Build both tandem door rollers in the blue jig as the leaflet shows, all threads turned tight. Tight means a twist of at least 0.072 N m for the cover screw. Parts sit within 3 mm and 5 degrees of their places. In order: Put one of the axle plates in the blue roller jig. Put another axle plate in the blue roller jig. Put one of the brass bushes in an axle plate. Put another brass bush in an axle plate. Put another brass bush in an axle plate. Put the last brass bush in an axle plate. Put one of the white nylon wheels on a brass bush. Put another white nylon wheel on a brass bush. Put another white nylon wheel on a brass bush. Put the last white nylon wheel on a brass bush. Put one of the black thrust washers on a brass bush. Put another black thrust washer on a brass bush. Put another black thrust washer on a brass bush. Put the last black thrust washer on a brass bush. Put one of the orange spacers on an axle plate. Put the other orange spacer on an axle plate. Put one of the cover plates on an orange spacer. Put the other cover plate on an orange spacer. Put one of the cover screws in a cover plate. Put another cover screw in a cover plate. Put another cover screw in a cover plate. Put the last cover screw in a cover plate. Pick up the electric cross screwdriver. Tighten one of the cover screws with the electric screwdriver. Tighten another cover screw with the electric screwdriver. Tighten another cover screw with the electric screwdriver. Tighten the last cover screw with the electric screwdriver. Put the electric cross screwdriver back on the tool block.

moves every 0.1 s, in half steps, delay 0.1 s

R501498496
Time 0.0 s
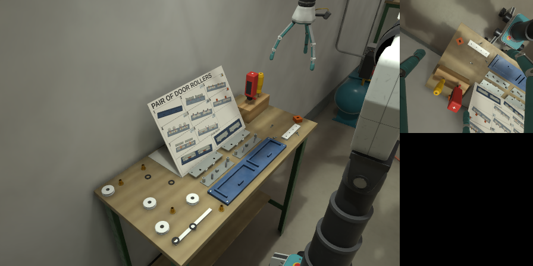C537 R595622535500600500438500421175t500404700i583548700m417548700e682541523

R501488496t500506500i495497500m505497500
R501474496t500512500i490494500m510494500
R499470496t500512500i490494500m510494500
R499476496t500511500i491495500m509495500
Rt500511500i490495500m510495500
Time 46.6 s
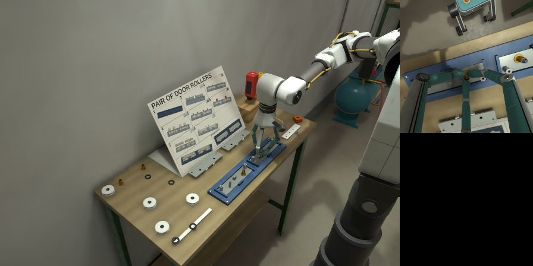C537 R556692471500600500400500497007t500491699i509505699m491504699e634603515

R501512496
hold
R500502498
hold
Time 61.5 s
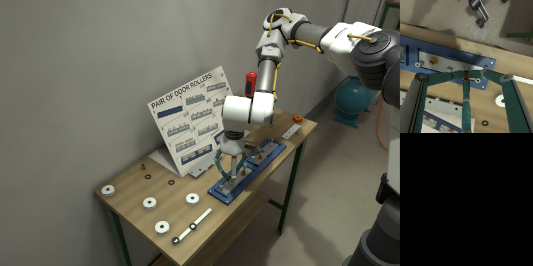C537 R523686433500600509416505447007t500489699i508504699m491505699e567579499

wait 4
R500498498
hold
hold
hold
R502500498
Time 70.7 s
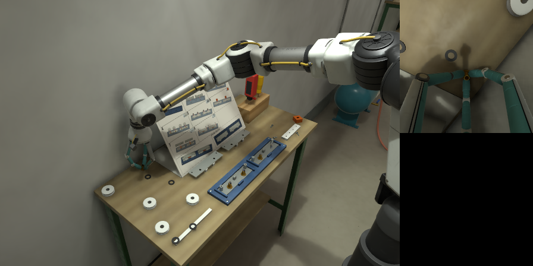C537 R442698463493600505421491561008t500489699i510506699m492505699e534595474

Rt500506498i492495497m509495497
Rt500504498i494496497m507496497
hold
hold
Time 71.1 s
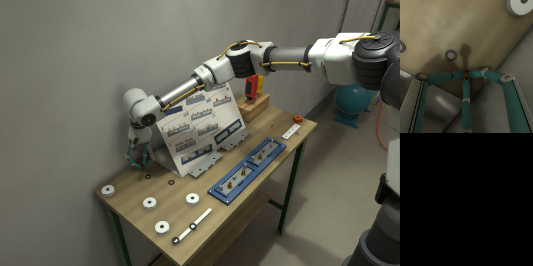C537 R442698463493600505421491561008t500489699i509506699m492504699e534595473

Ri494496498m506497498
hold
hold
R507476493
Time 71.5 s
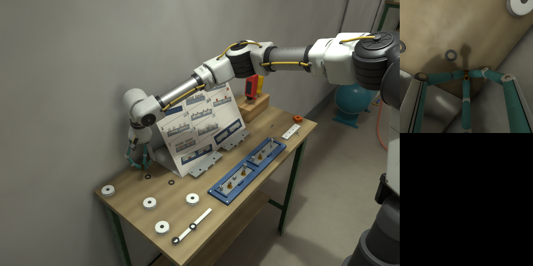C537 R442698463493600505421491561008t500489699i510506699m492505699e534595473

R517456482
R539448455502498500500
R565452427502494500500
R585462403500492500500
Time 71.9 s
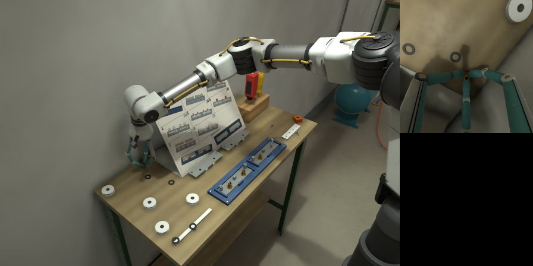C537 R445693459493600506421491561008t500489699i510506699m492505699e536593476

R595466390500492500500e533480535
R601468385498490498500e526482528
R605468388500490498500t500506499i493495498m507495497e523482524
R617472406500490498500t500506498i492494497m508495496
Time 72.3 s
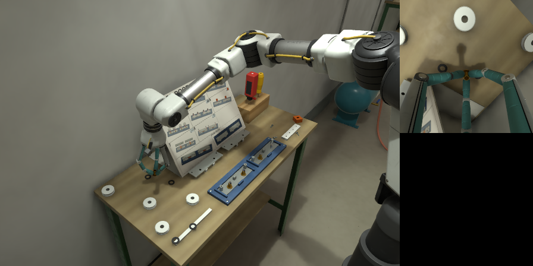C537 R459688443492600506418490557008t500489699i509506699m492505699e541590482

R629474430500490498500t500507498i491494496m510494496
R639482472498490498500
R644486509498488498500i492495497m508495497
R641490543498488500500i491495496m509495496
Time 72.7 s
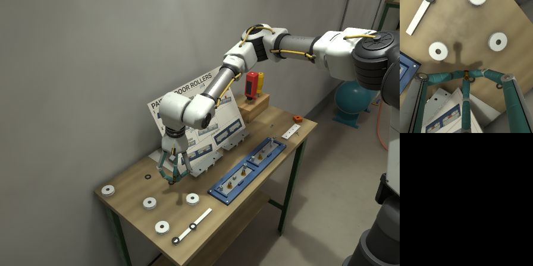C537 R478684433492600506415490552007t500489699i509505699m492504699e548587487

R638494562498490498500t500505499i494497498m506497498
R635496574498490498500
R634496578500490498500
R634496580500490500500t500505498
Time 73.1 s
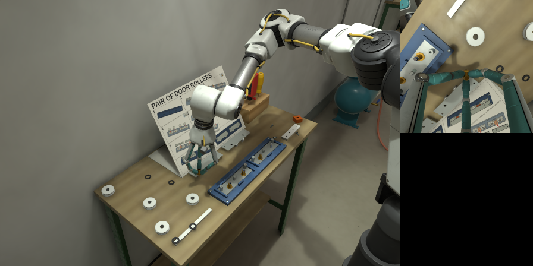C537 R499684443492600505412491547008t500489699i509506699m492504699e564579497

R634496578500490500500
R634496578500492498500e621410528
R634496578500492498500e623412518
R632496580500492498500
